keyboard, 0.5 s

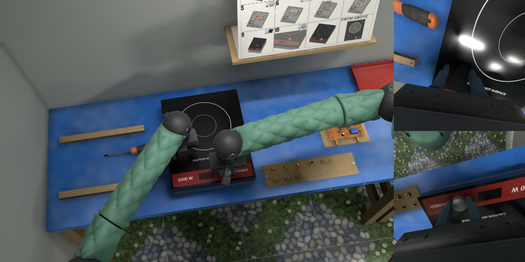R 40 1326 534, 0 100 0, -99 0 -14, 31. L -112 1328 603, 0 100 0, 96 0 27, 46. Base. Camera 1415, -4 89 46, 100 5 0

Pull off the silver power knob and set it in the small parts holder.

R> r6 x31 L> x1
